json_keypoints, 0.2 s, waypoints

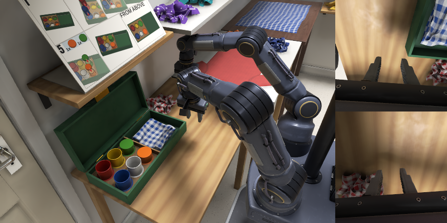R 586 -205 84, 0 6 -100, -100 -8 0, 35. L 426 46 128, 5 -24 -97, 100 1 5, 39. Base. Camera 93 744 802, 42 -65 -64, -87 -49 -8
{"right": {"points": [586.6, -212.1, 204.0, 613.6, -203.0, 84.3, 559.1, -207.5, 84.1]}, "left": {"points": [420.0, 74.4, 244.4, 455.6, 46.4, 129.4, 396.2, 45.6, 126.6]}, "base": [0.0, 0.0, 0.000]}

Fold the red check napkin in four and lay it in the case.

{"right": {"points": [618.8, -179.7, 197.5, 646.2, -176.4, 77.5, 591.8, -181.6, 77.4]}, "left": {"points": [398.9, 68.5, 242.4, 429.4, 31.5, 128.4, 370.0, 30.8, 128.3]}, "base": [0.0, -0.1, 0.000]}
